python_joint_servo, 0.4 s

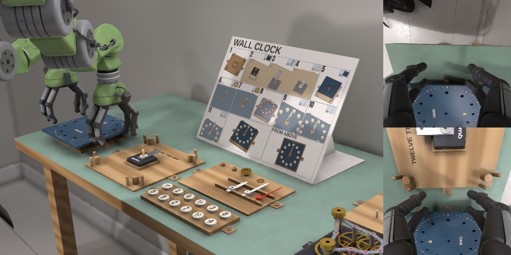R joints -45 28 16 41 148 103 13, 449 177 42, -1 0 -100, -100 0 1, 80, tips 18 -48 147, 18 47 146, -18 48 147, -18 -48 147. L joints 33 19 -6 85 138 122 -76, 447 440 43, 0 0 -100, 100 0 0, 80, tips 18 48 147, 18 -48 147, -18 -48 147, -18 47 147. Torso joints 838. Base. Camera -297 -1075 588, 59 73 -35, 76 -64 -6
right.servo_j([-0.790, 0.491, 0.286, 0.712, 2.584, 1.799, 0.226])
right.gripper.move(0.080)
right.move_thumb(0.018, -0.048, 0.147)
right.move_index(0.018, 0.047, 0.146)
right.move_middle(-0.018, 0.048, 0.147)
right.move_ring(-0.018, -0.048, 0.147)
left.servo_j([0.582, 0.337, -0.100, 1.487, 2.402, 2.135, -1.319])
left.gripper.move(0.080)
left.move_thumb(0.018, 0.048, 0.147)
left.move_index(0.018, -0.048, 0.147)
left.move_middle(-0.018, -0.048, 0.147)
left.move_ring(-0.018, 0.047, 0.147)
torso.move(0.838)
base.move(0.000, 0.000, 0.000)

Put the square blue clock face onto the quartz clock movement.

right.servo_j([-0.801, 0.534, 0.234, 0.675, 2.609, 1.730, 0.275])
right.move_thumb(0.018, -0.047, 0.146)
right.move_index(0.018, 0.048, 0.147)
left.servo_j([0.572, 0.333, -0.112, 1.470, 2.433, 2.081, -1.277])
left.move_ring(-0.018, 0.048, 0.147)
